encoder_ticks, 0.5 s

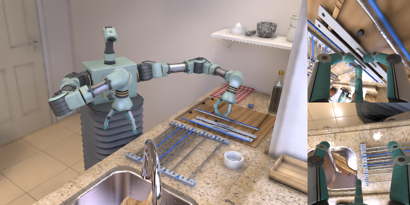R joints 96 29 -71 110 -130 140 134, 428 -107 439, -1 0 -100, 22 97 0, 142, tips 0 -82 147, 71 41 147, -71 41 147. L joints 108 82 -111 75 -94 103 56, 415 546 321, 9 -42 -90, -12 90 -43, 22, tips 0 19 133, 17 -9 133, -16 -10 133. Torso joints 370. Base. Camera 1557 -613 1128, -78 47 -42, 50 86 2
3143,2373,1245,3301,568,3636,3572,142,0,-82,147,71,41,147,-71,41,147,3272,2983,791,2899,978,3225,2691,22,0,19,133,17,-9,133,-16,-10,133,370,0,0,2048

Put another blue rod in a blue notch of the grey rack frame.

3143,2374,1244,3300,568,3635,3571,142,0,-82,147,71,41,147,-71,41,147,3204,3022,786,2771,1051,3179,2682,23,0,20,132,17,-10,133,-17,-10,133,370,0,0,2048
